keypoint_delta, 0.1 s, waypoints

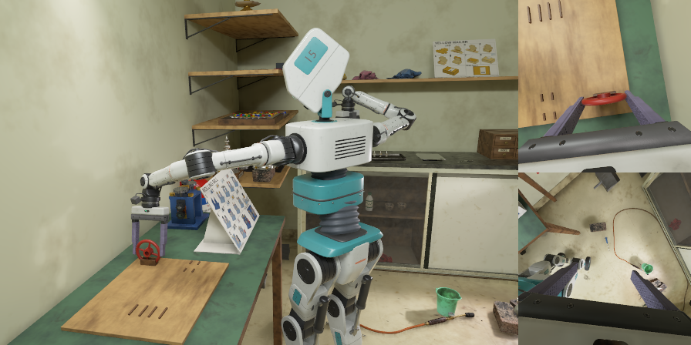R 443 320 1868, 0 100 0, 81 0 58, 128. L -420 600 1237, -5 97 -26, -98 1 21, 96. Base. Camera 659, -1 24 97, 100 2 0

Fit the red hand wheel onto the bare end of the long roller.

R500500500 L501483499510499497490501503 B500500500
